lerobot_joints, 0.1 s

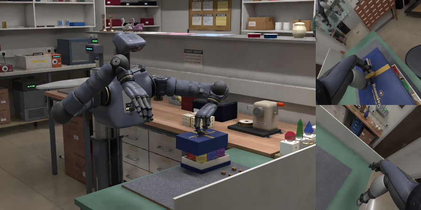R joints 84 55 -45 103 69 -102 36, 548 -308 356, 0 0 -100, 100 0 0, 96, tips 15 -12 123, 21 106 124, 4 106 125, -13 107 122, -28 104 102. L joints 79 46 -69 102 106 -74 -36, 492 113 199, 0 0 -100, -1 100 0, 10, tips 15 -32 124, 25 -57 125, 7 -58 125, -10 -43 56, -22 -42 51. Torso joints 698. Base. Camera 1796 -1343 737, -73 66 -21, 67 74 -1
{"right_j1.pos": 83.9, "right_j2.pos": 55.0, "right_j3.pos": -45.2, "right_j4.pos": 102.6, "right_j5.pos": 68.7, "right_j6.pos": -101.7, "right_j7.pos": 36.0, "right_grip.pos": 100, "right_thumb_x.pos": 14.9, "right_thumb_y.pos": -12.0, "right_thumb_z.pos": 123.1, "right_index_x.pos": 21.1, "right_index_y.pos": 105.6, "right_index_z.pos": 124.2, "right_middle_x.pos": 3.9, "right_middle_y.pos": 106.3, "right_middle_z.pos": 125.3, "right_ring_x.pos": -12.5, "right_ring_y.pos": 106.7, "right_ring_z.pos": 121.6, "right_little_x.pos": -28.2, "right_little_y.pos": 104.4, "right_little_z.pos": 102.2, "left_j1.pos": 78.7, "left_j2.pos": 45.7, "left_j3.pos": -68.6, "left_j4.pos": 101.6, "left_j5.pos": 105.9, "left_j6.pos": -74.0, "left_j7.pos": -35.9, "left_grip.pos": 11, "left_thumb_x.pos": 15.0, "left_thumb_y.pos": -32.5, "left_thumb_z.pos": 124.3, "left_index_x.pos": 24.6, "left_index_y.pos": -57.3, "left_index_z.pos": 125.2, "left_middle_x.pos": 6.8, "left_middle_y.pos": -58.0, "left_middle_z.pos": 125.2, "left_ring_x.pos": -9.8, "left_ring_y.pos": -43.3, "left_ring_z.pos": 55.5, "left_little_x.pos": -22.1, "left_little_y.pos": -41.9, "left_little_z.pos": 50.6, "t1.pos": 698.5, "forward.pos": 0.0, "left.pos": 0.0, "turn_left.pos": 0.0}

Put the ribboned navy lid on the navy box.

{"right_j1.pos": 83.9, "right_j2.pos": 55.0, "right_j3.pos": -45.2, "right_j4.pos": 102.6, "right_j5.pos": 68.7, "right_j6.pos": -101.7, "right_j7.pos": 36.0, "right_grip.pos": 100, "right_thumb_x.pos": 14.9, "right_thumb_y.pos": -12.0, "right_thumb_z.pos": 123.1, "right_index_x.pos": 21.1, "right_index_y.pos": 105.6, "right_index_z.pos": 124.2, "right_middle_x.pos": 3.9, "right_middle_y.pos": 106.3, "right_middle_z.pos": 125.3, "right_ring_x.pos": -12.6, "right_ring_y.pos": 106.7, "right_ring_z.pos": 121.6, "right_little_x.pos": -28.2, "right_little_y.pos": 104.3, "right_little_z.pos": 102.2, "left_j1.pos": 76.0, "left_j2.pos": 52.1, "left_j3.pos": -66.7, "left_j4.pos": 104.6, "left_j5.pos": 108.6, "left_j6.pos": -75.6, "left_j7.pos": -41.7, "left_grip.pos": 0, "left_thumb_x.pos": 17.0, "left_thumb_y.pos": -49.6, "left_thumb_z.pos": 118.5, "left_index_x.pos": 22.4, "left_index_y.pos": -47.7, "left_index_z.pos": 121.6, "left_middle_x.pos": 5.5, "left_middle_y.pos": -50.7, "left_middle_z.pos": 121.6, "left_ring_x.pos": -9.9, "left_ring_y.pos": -42.8, "left_ring_z.pos": 55.7, "left_little_x.pos": -21.6, "left_little_y.pos": -41.5, "left_little_z.pos": 50.8, "t1.pos": 698.6, "forward.pos": 0.0, "left.pos": 0.0, "turn_left.pos": 0.0}
